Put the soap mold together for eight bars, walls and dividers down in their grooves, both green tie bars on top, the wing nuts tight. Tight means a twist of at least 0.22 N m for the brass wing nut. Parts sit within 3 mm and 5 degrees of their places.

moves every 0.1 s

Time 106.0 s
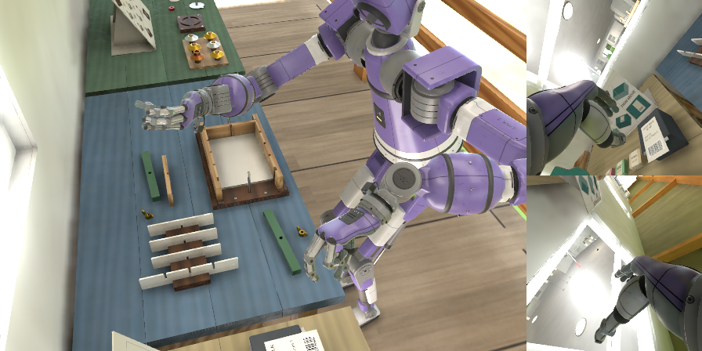C543 R433642450407477473533475409096t515488623i521606624m504606625r487607622e497685551 L530678374479583448588539526040t515481624i523426625m506426625r490460566e638642405

R476536483491512452500e490474476
R483536488492515456500e492473477
R490535493492518459500e494473477
R493535502493521463500e496475478
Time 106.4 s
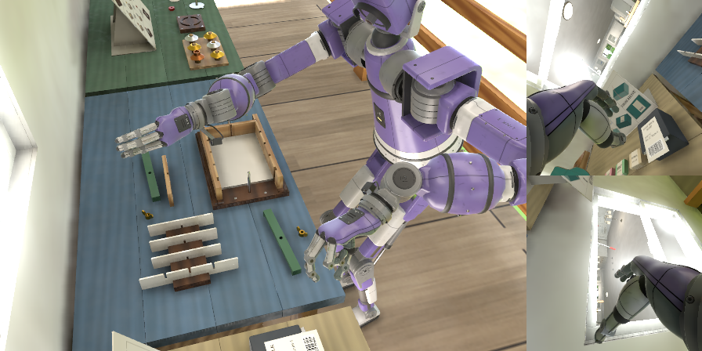C543 R427661446407536494489456411096t515488623i521606624m504606625r488607622e494675541 L531677374479583448588539526040t515481624i523426625m506426625r490460566e638642405

R488540519495526466500e498480483
R484543535498530469500e499486488
R487543543499531472500e499489491
R494538544500531475500e499491492
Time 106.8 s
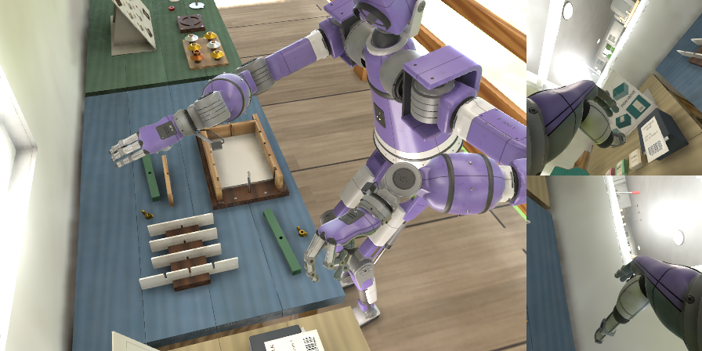C543 R423678459431568523443467425096t515488623i521606624m504606625r487607622e493669536 L531678374479583448588539526040t515481624i523426625m506426625r490460566e638641405

R501531540501529479500e500491492
R506526535502527482500e501492491
R509520531502524485500e501492493
R510515527502521488500e500494494
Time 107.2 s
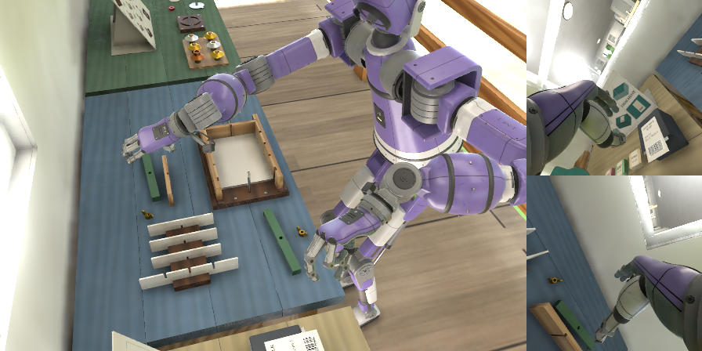C543 R426691476468583546411490456096t515488623i521606624m504606625r487607622e493666533 L531677374479583448588539526040t515481624i523426625m506426625r490460566e638642405

R509511522502517490500e500494495
R508508516502513492500e501496496
R506504511501509495500e501496497
R504503506501506498500e501498498
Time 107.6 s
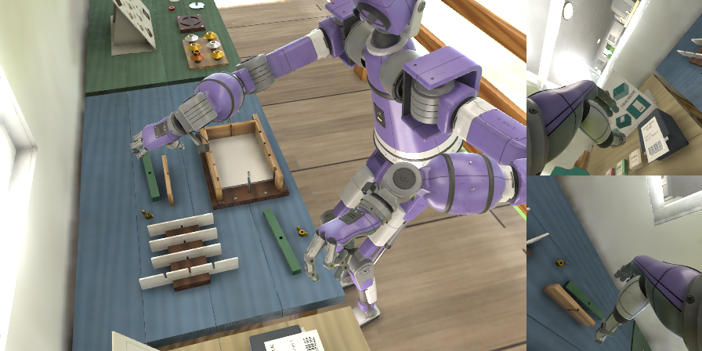C543 R430694483484584552404499472096t515488623i521606624m504606625r487607622e494664531 L531677374479583448588539526040t515481624i523426625m506426625r490460566e638642405

hold
hold
hold
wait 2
Rr500498500
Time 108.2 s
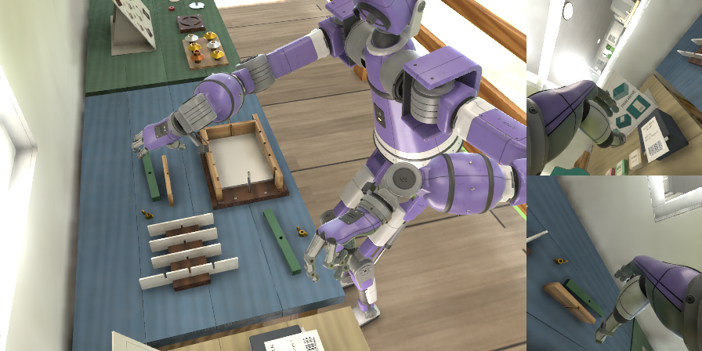C543 R430694483485584553403500474096t515488623i521606624m504606625r487607622e494664531 L531677374479583448588539526040t515481624i523426625m506426625r490460566e638642405

Ri501500500m501500500r500480501
Ri502500500r501448487
Ri502500500m502500500r502438457
Rr502458447
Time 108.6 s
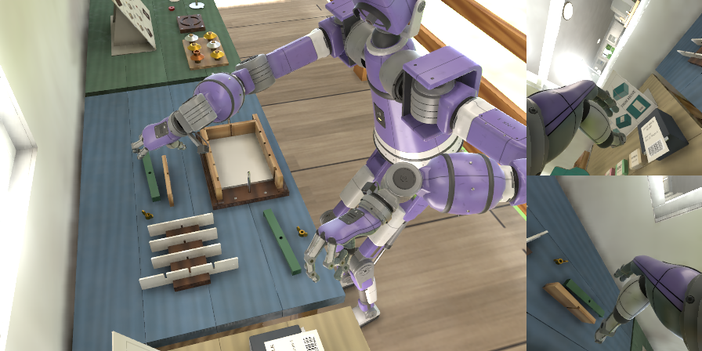C543 R430694483485584553403500474096t515488623i523606624m506606625r489545594e494664531 L531677374479583448588539526040t515481624i523426625m506426625r490460566e638642405

Rr502486461
Rr501498486
Rr500500494
R500501500t500503501i501494501m500497500r500500497
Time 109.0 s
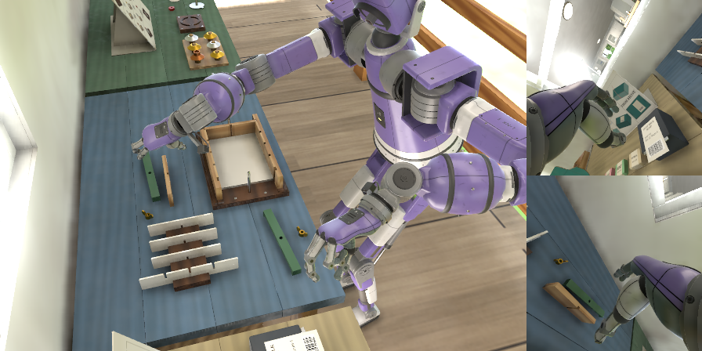C543 R430694483485584553403500474096t515488623i523605624m506606625r490540567e494664531 L531677374479583448588539526040t515481624i523426625m506426625r490460566e638642405

R500509500t500508501i501489501m500492500
R500519500t500512501i500486501m500488500
R500527500t500512500i500488500m500488500
R500530500t500511500i500488500m500488500
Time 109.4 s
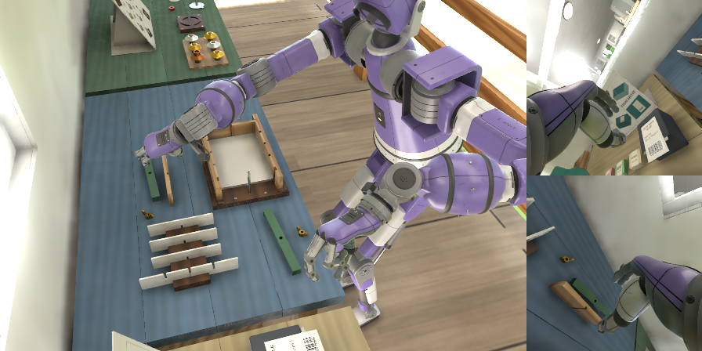C543 R430702483486584553403500474075t515501624i524589626m506593625r490540566e495667531 L531677374479583448588539526040t515481624i523426625m506426625r490460566e638642405

R500531500t500512500i500489500m500488500
R501531500t500514500i500488500m500488500
R500528500t500512500i500489500m500488500
R500523500t500511500i500495500m500489500
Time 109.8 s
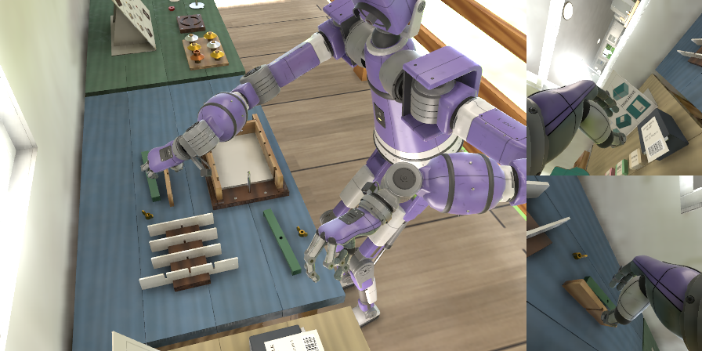C543 R430714483486584553403500474045t515516624i524575626m506578625r490540566e497672530 L531677374479583448588539526040t515481624i523426625m506426625r490460566e638642405

R500514500t500503500i500496500m500495500
Rt500502500m500496500
Rt500501500i500497500
Rt501514497i499492498m500492498r500500498
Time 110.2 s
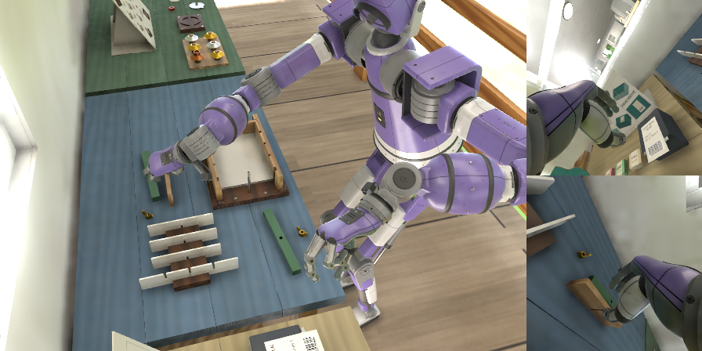C543 R430717483485584553403500474037t515520624i524571626m506572625r490540566e498674530 L531677374479583448588539526040t515481624i523426625m506426625r490460566e638642405

R500501501t500504500i500497500m500497500r500500499
R499507502499500499500t500503500i500496500m500496500r500500501
R499514504t499500501i501498501m500497501r500500501
R499517505i500496500m500496500
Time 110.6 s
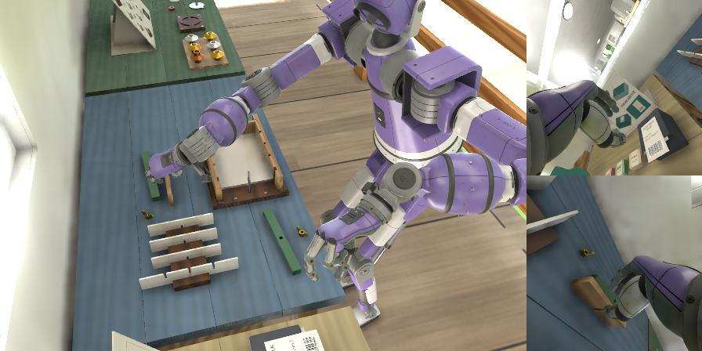C543 R430720484486584552403500474026t515526624i524566625m506567625r490540566e498675531 L531677374479583448588539526040t515481624i523426625m506426625r490460566e638642405

R499517506t500503500i500495500m500495500
R499515505t500504500i500495500m500495500
R499513504i500495500m500496500
R500508502t500504500i500495500m500495500
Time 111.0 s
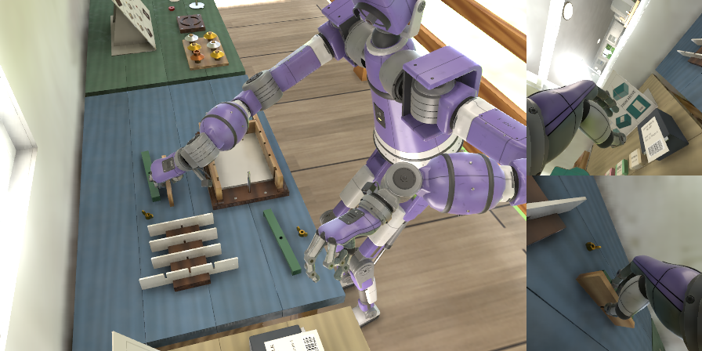C543 R429726486486584552403500474017t515529624i524561625m506562625r490540566e499678532 L531677374479583448588539526040t515481624i523426625m506426625r490460566e638642405

Rt500503500i500495500m500495500
Rt500504500i500495500m500495500
Rt500504500i500494500m500495500
Rt500499500i500500499m500495500
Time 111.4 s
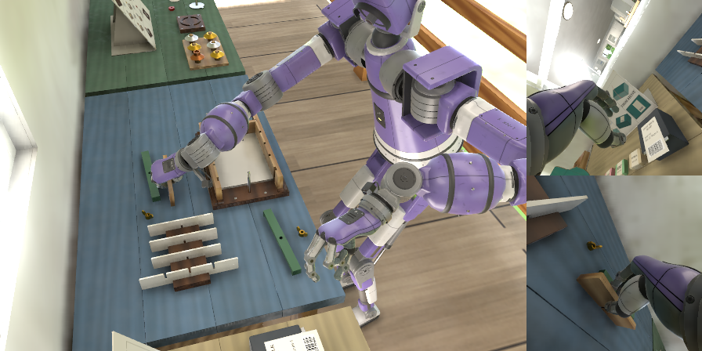C543 R430727486486584552403500474009t515532625i524556626m506556626r490540566e499678532 L531677374479583448588539526040t515481624i523426625m506426625r490460566e638642405

Rt500505499i499497499m500498499
Rt501511497i498495498m500497498r500500497
Rt501517495i498493498m500496497
Ri499492497m500494497r500500497
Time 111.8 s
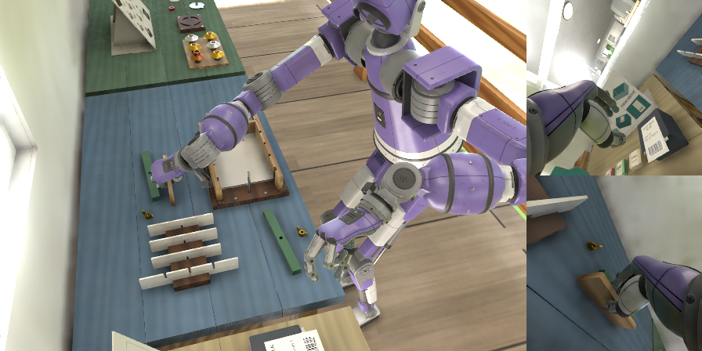C543 R430727486486584552403500474008t515533624i523556626m506556625r490540563e499678532 L531677374479583448588539526040t515481624i523426625m506426625r490460566e638642405

Ri499491497m499493496r500500497
Rm499492496r500500497
R499499500r500500497
R499494500
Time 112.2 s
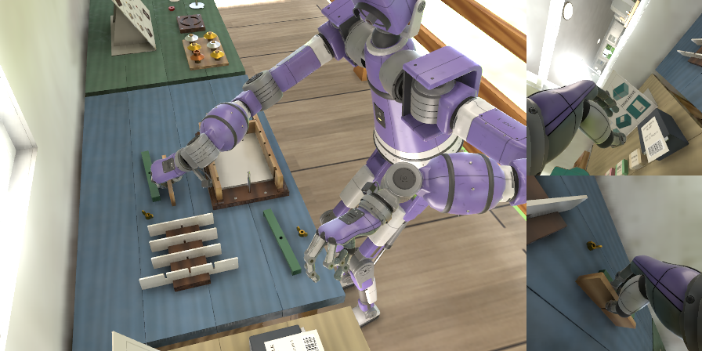C543 R429726486486584552403500474007t515533624i524555626m506556625r490540560e499678532 L531677374479583448588539526040t515481624i523426625m506426625r490460566e638642405

R500488499r500501497
R500482500
R500481500
R500487500t502515495r500501498
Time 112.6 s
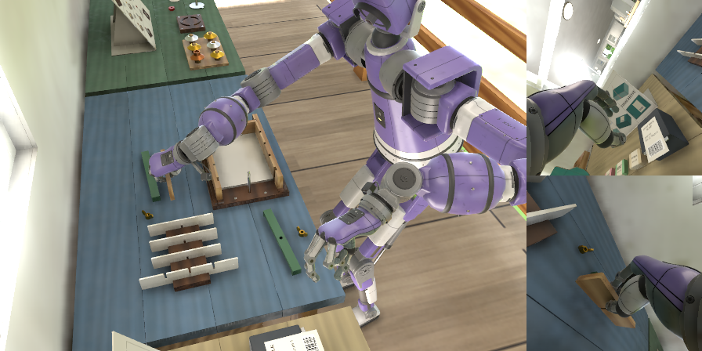C543 R429720486486584552403500474007t515533624i524555626m506556625r490541557e498676533 L531677374479583448588539526040t515481624i523426625m506426625r490460566e638642405

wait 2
Rr500501499
Rr499499503
Ri498493498
hold
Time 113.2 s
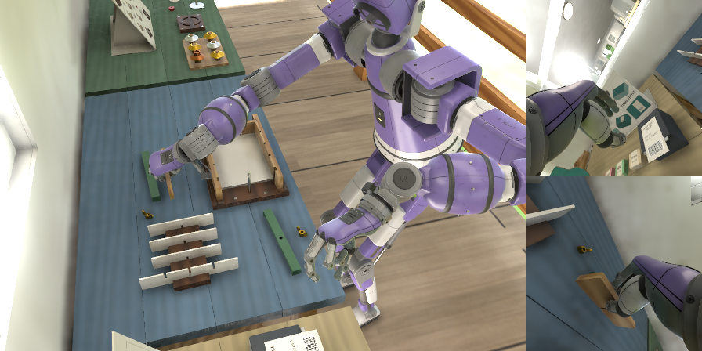C543 R429719486486584552403500474007t515533624i524555626m506556625r489541558e497676533 L531677374479583448588539526040t515481624i523426625m506426625r490460566e638642405

Ri498493497r500499502
hold
Rr501499501
Rr501499501
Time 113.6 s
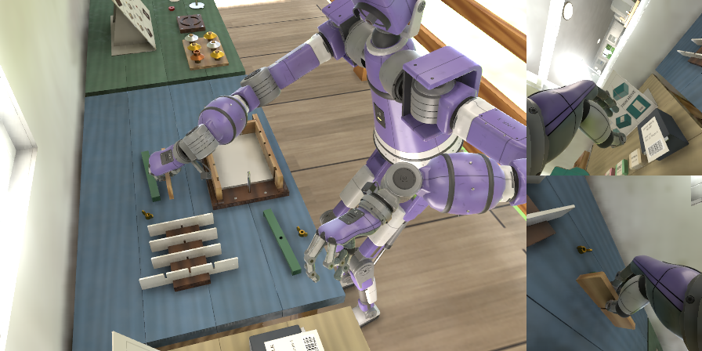C543 R429719486486584552403500474007t515533624i524555626m506556625r490540560e497676533 L531677374479583448588539526040t515481624i523426625m506426625r490460566e638642405

hold
hold
hold
R500486500e495493504
R502472501500498500500e491489507
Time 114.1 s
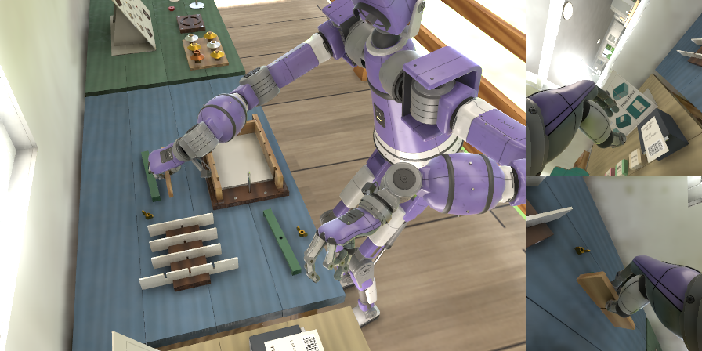C543 R429717486486584552403500474007t515533624i524555626m506556625r490539561e497675534 L530678374479583448588539526040t515481624i523426625m506426625r490460566e638642405

R508461501500495500500
R515459501500490500500
R522470501500486500500
R527483501501483500500
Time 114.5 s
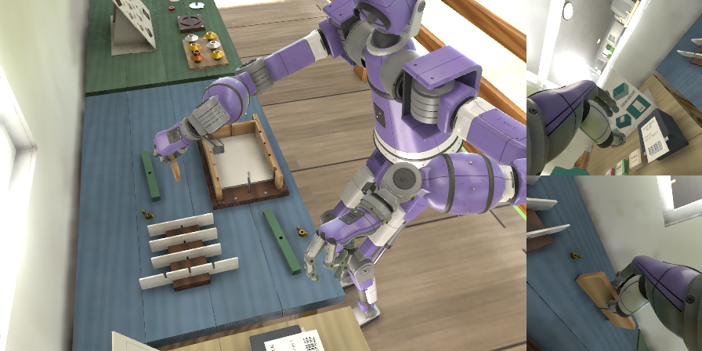C543 R436701486477584549409499458007t515533624i524555626m506556625r490539561e493673542 L531677374479583448588539526040t515481624i523426625m506426625r490460566e638641405

R529492502501481499500
R530494502501480499500
R530495502501480499500e498505528
R530496502501481499500
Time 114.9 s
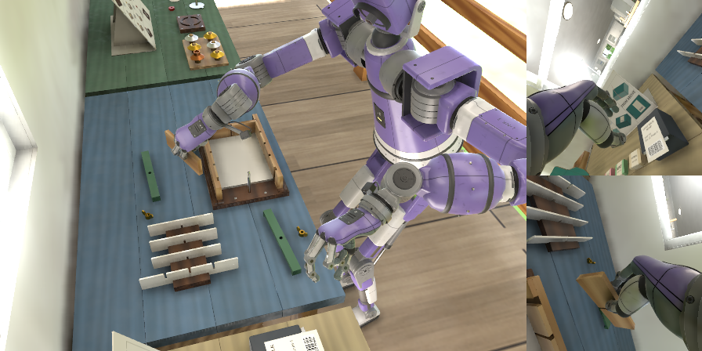C543 R447699487465584542422500437007t515533624i524555626m506556625r490539561e492676554 L531678374479583448588539526040t515481624i523426625m506426625r490460566e638642405

R529496502500481500500
R530497502500480500500
R530499502500480499500
R529500502500481499500
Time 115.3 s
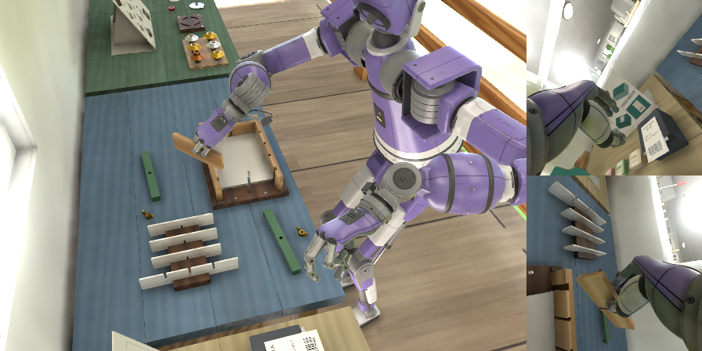C543 R458697488455584531443499418007t515533624i524555626m506556625r490539561e492678564 L531677374479583448588539526040t515481624i523426625m506426625r490460566e638642405

R529501502500481499500
R529501502500480500500
R528502502500480500500
R529504503500481500500
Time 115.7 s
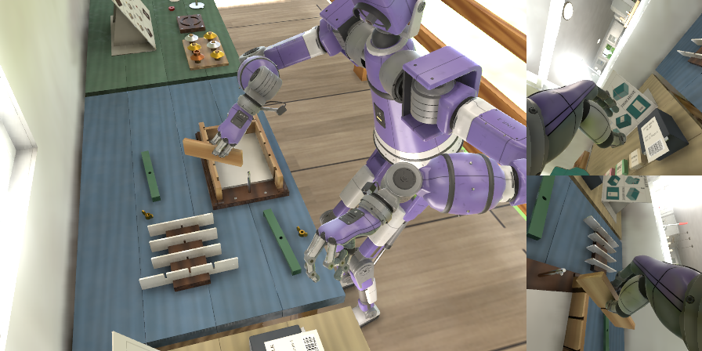C543 R472698488447583515472499404007t515533624i524555626m506556625r490539561e494680573 L531677374479583448588539526040t515481624i523426625m506426625r490460566e638642405

R529504503500481499500e504498521
R528505502500481499500
R527506502500481500500
R527508503500480500500
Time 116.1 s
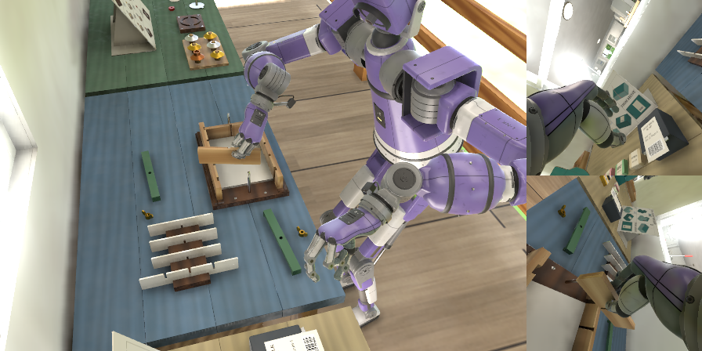C543 R484700489445583500500499400007t515533624i524555626m506556625r490539561e496680582 L531678374479583448588539526040t515481624i523426625m506426625r490460566e638642405

R527508503500481500500
R526509502500482500500
R521514501500485500500
R513517501500490499500
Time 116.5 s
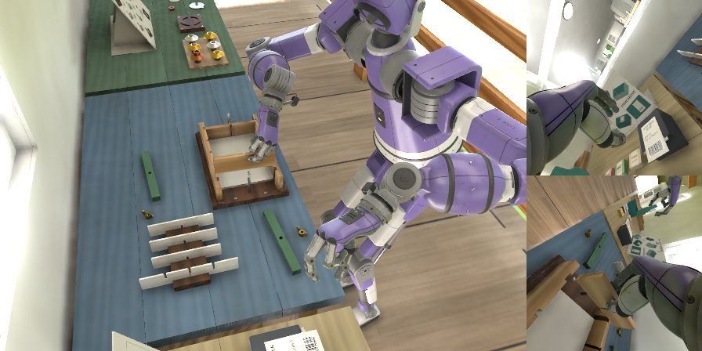C543 R493704489446583488522500402007t515533624i524555626m506556625r490539561e498680589 L531677374479583448588539526040t515481624i523426625m506426625r490460566e638642405

R506512501500495499500
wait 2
R500500500
hold
R500503499
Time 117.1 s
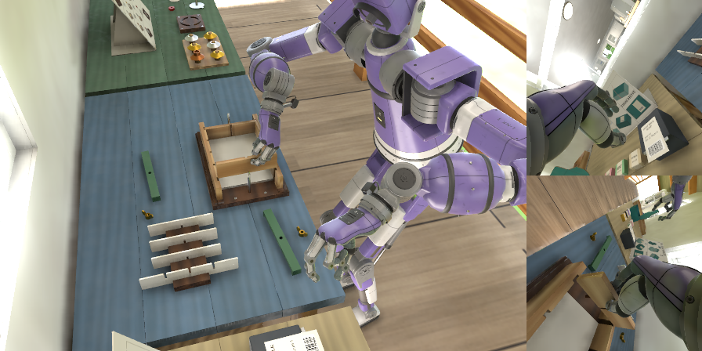C543 R494707490447584485526499403007t515533624i524555626m506556625r490539561e500681591 L531677374479583448588539526040t515481624i523426625m506426625r490460566e638642405

R500507498
R500511499500500501500
R500513500
R500516500
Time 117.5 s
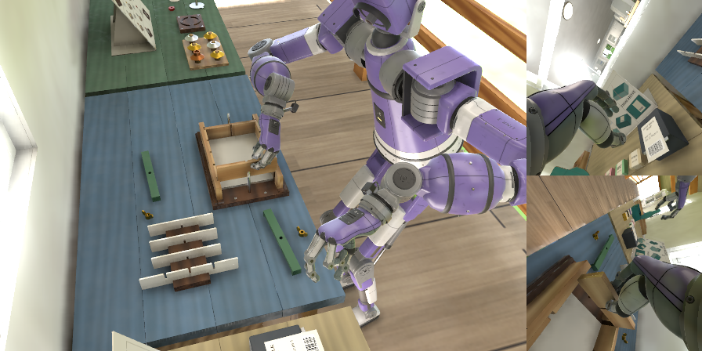C543 R494711489447583485526500403007t515533624i524555626m506556625r490539561e501683591 L531678374479583448588539526040t515481624i523426625m506426625r490460566e638642405

R500519500
R500520500
R500519500
R500516500
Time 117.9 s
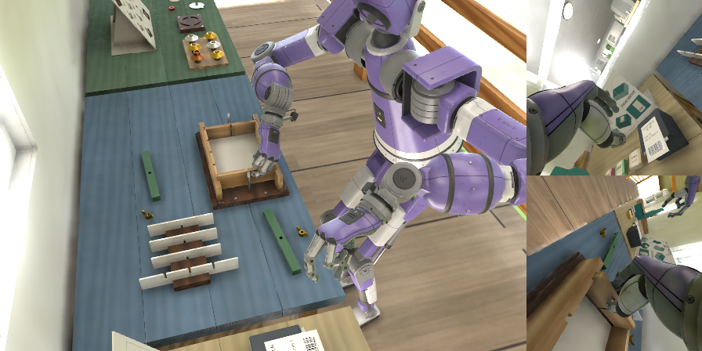C543 R494719489446583485526500403007t515533624i524555626m506556625r490539561e504687592 L531677374479583448588539526040t515481624i523426625m506426625r490460566e638642405

R500512500
R501507500
hold
hold
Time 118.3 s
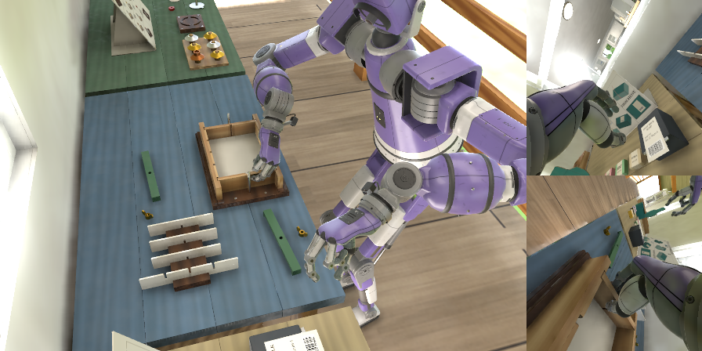C543 R494722489446583485526499403007t515533624i524555626m506556625r490539561e505688592 L531677374479583448588539526040t515481624i523426625m506426625r490460566e638642405

hold
R500501500t501507498i499496499m500496498r500499500 Lt500494500i500504500m500504500
R500500500t500501500i500500501m500500501r500500499
Rt500499500i500501500m500501500r500501500 Li500504500m500504500
R500498500t500499500i500502500m500502500r500501500 Lt500499500i501500500m500500501
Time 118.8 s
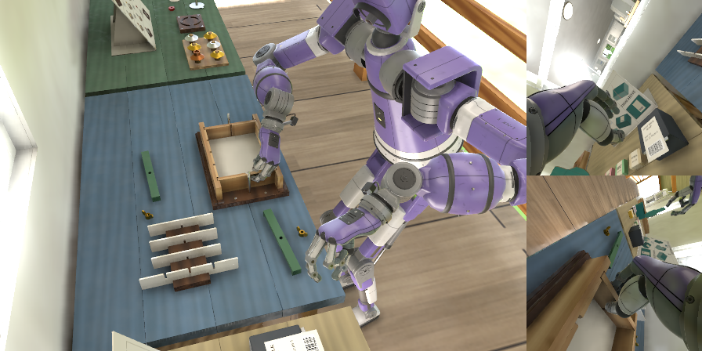C543 R494722489446583485526500403010t515531624i524557626m506557626r490540560e505688592 L531678374479583448588539526031t515476624i523430625m506430625r490460566e638642405

R500487500t500498500i500502499m500502499 Lt500496499i500502500m500502500
R500473500t500498500i500503500m500503500 Lt500499500m500502500
R500458500t500492500i500511500m500510500r500500502e485480495 Lt500497500
R499450501t500487500i500515500m500515500r500500504e481475493 L499500500t500493499i500504500m500504499r500499498
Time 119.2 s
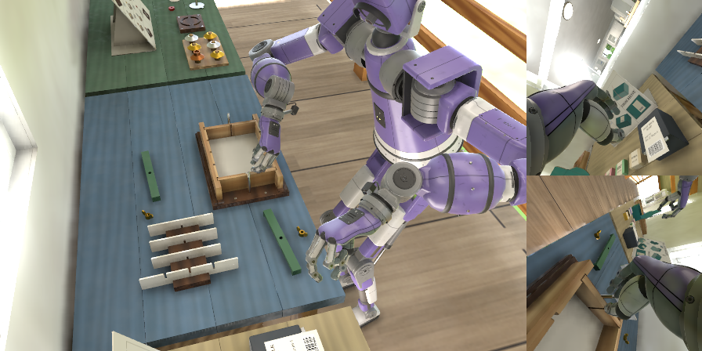C543 R494709489446583485526499403022t515527624i524564626m506564625r490540562e501684591 L531677374479583448588539526027t515473624i523431625m506432625r490460566e638642405

R498444501500501500500t500489500i500513500m500513500r500500504e480472491 L493500503502496500500t500499500i500501500m500501500r500500501
R497445502500501499500t500495500r500500503 L485501507506492501500t500502500i500501500
R495443503500502499500 L476501511509488501500
R492447505499503499500 L472502513510486501500
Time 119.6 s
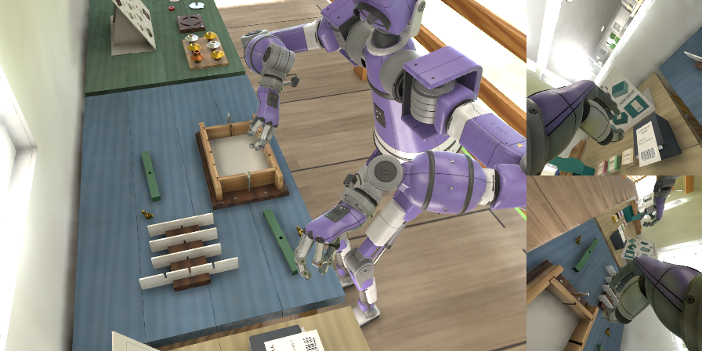C543 R493686490447583486524499403040t515519624i524574626m506574626r490540565e494672588 L524678377484587454584537541026t515473624i523433625m506433625r490460566e630643401

R484452511498505499500 L469503515511484502500
R475462518498508498500r500500501 L470503514511484502500
R466475525497512497500 L471505515511485503500
R459485531496514497500 L470506515511484504500
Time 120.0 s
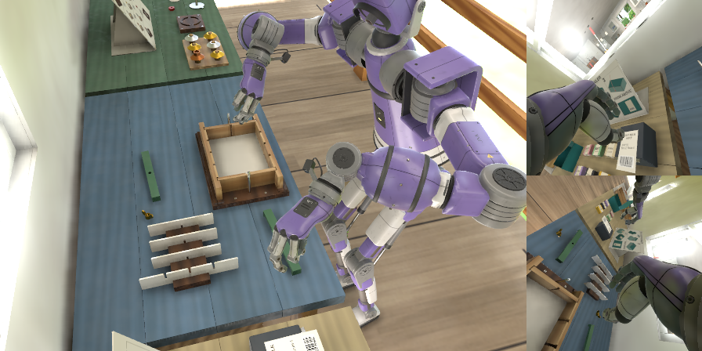C543 R481672498448585490511495401040t515519624i524574626m506574626r490540566e493663592 L511680383489593466570531564026t515474624i523433625m506433625r490460566e609647396

R458492535495515497500 L470508515510484504500
R458493537494517498500 L470508515510484505500
R460494538494517498500 L471510515510484506500
R462494539494517498500 L472511514510485506500
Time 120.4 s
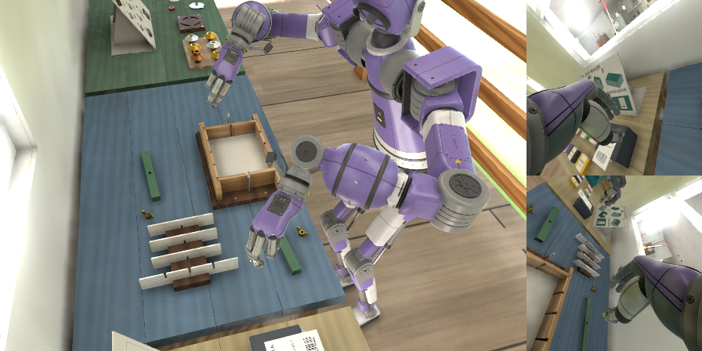C543 R464669514449586495487487402040t515519624i524574626m506574626r490540566e499661605 L499684390489597478551525583026t515474624i523433625m506433625r490460566e591650396

R464494541494518498500 L471512514509484507500
R467495542494519499500 L471513514509484507500
R471497543494519500500 L471515515508484508500
R474497544493518500500e524487526 L472515515508484509500
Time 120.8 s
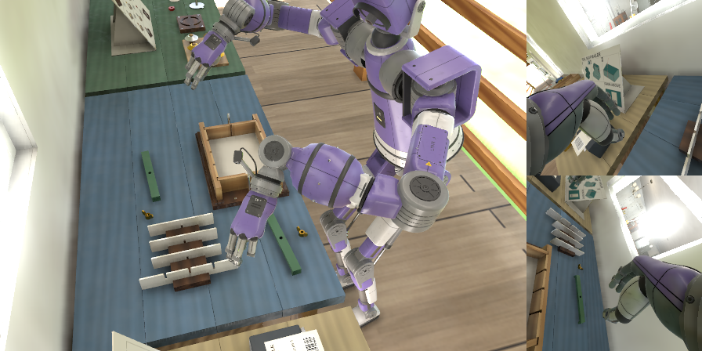C543 R452667529450587500464479409040t515519624i524574626m506574626r490540566e507658616 L488689395483598486531518593026t515474624i523433625m506433625r490460566e575655399

R478498544493518500500e525484525 L472516515507485509500
R482499543494518500500 L472517515507485509500
R485500544494518501500 L472520516506484510500
R488501544494518502500 L472520515505484510500
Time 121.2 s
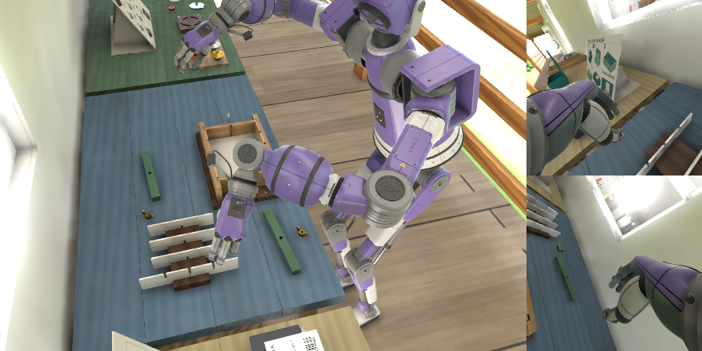C543 R443667550451587505440470426040t515519624i524574626m506574626r490540566e518651626 L474697402471595491503510599026t515474624i523433625m506433625r490460566e561661406

R492501545494518502500 L472520515505485511500
R496502545494518502500 L473522516505485511500
R499503546494518503500 L474526516504485511500e475514525
R502505546494518503500 L475529515503486510500e477514526
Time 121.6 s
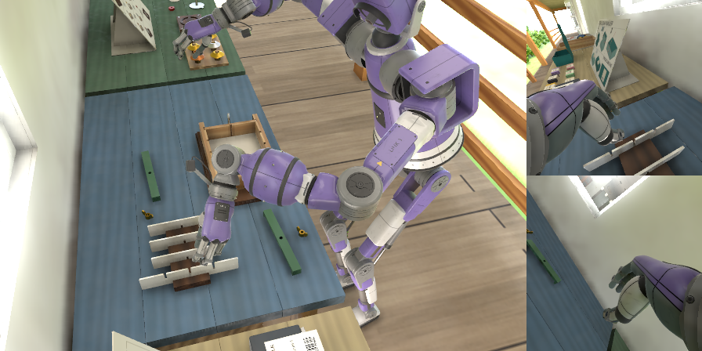C543 R441668570450586510424462447040t515519624i524574626m506574626r490540566e531640634 L462707408459591489480502598026t515474624i523433625m506433625r490460566e550667416

R506506546494518503500 L483530510502490507500e485514521
R510506547494518503500e533477507 L492529505501495504500e493513514
R513506547494518504500 L498518501
R516507547495518504500 L500507500
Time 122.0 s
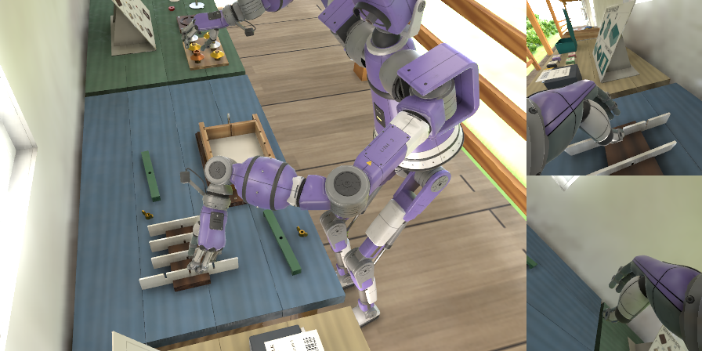C543 R445671590449584516416454472040t515519624i524574626m506574626r490540566e545630637 L458717410455588488473500596026t515474624i523433625m506433625r490460566e546672423

R519509548495518504500
R521511546496517505500 L500500500
R518514535497513504500
R512515522498509502500
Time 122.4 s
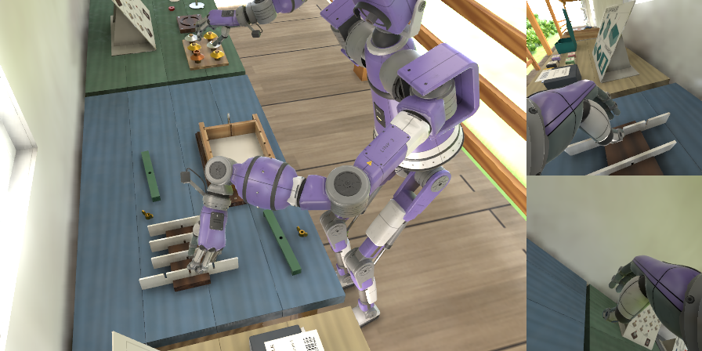C543 R452675607448582522415448493040t515519624i524574626m506574626r490540566e558627638 L458717410455588488474500596026t515474624i523433625m506433625r490460566e546672423

R506511511
R501505504500502500500
R500501501
hold
L500501500t500498500i500502500m500502500
